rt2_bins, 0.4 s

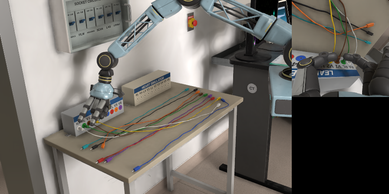R 918 89 68, 16 24 -96, 9 96 25, 15, tips 0 -21 158, 30 124 157, 0 18 160, -30 124 157. Base. Camera 260 1490 799, 27 -88 -38, -96 -27 -6

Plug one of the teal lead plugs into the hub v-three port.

0 128 168 134 111 128 220 231 128 129 128 128 128 128 128 128 128 128 128 128 128 128 128
